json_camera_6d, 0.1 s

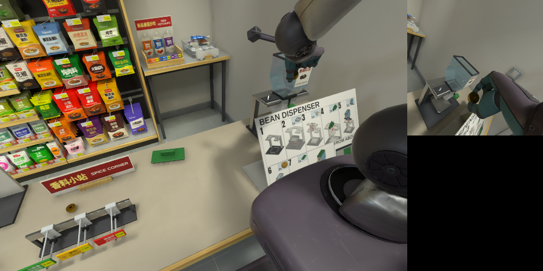R 269 -185 574, 21 48 85, 55 -78 30, 12, tips 15 28 124, 15 66 125, 7 45 63, -10 43 56, -22 42 51. Base. Camera 1419, -6 -77 -63
{"arm": {"position": [0.269, -0.185, 0.574], "rotation": [-0.804, -0.408, 0.433, 0.555, -0.776, 0.300], "gripper": 0.012, "thumb": [0.015, 0.028, 0.124], "index": [0.015, 0.066, 0.125], "middle": [0.007, 0.045, 0.063], "ring": [-0.010, 0.043, 0.056], "little": [-0.022, 0.042, 0.051]}, "base": [0.000, 0.000, 0.000]}

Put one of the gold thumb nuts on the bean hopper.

{"arm": {"position": [0.325, -0.224, 0.600], "rotation": [-0.894, -0.224, 0.388, 0.343, -0.899, 0.273], "gripper": 0.000, "thumb": [0.018, 0.050, 0.117], "index": [0.019, 0.047, 0.118], "middle": [0.007, 0.045, 0.063], "ring": [-0.010, 0.043, 0.056], "little": [-0.021, 0.041, 0.051]}, "base": [0.000, 0.000, 0.000]}
